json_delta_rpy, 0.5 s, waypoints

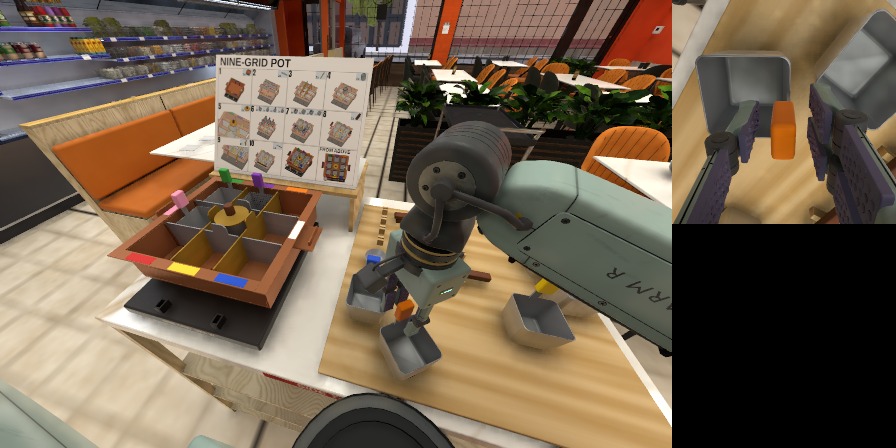R 439 -4 1006, 0 0 -100, 74 67 0, 36. Base. Camera 235 31 1343, 71 27 -65, 36 -93 0

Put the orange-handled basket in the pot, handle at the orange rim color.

{"arm": {"rotation": {"roll": 0.0, "pitch": 0.0, "yaw": -0.5}, "grip": 0.00}}
